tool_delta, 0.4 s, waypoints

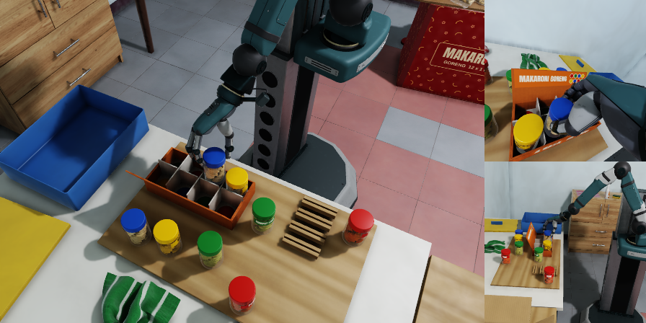R -63 714 568, 9 92 -37, -93 -5 -36, 47, tips 16 16 124, 22 78 125, 4 78 125. Base. Camera 1632, 0 79 61, 100 0 0

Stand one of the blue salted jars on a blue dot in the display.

R485498537500500500486t501519496i499488498m500492498 B500500500
